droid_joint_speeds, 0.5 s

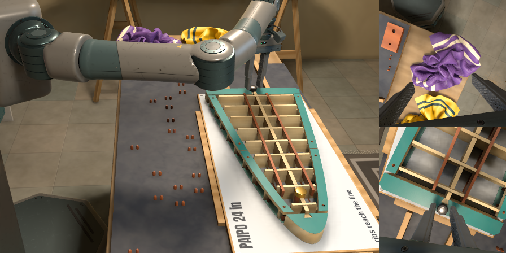R joints 95 50 -85 82 -88 99 137, 674 -403 958, 0 0 -100, -97 26 0, 31. L joints 117 30 -99 85 -67 97 -125, 639 173 1105, 0 0 -100, 0 100 0, 128. Torso joints 625. Base. Camera -235 -1266 1620, 50 66 -56, 81 -58 4

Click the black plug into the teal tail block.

[0.35, 0.22, -0.05, 0.37, 0.26, 0.23, 0.19, 0.76, 0.00, 0.00, 0.00, 0.01, 0.00, -0.01, 0.00, 0.00, 0.004, 0.000, 0.000, 0.000]
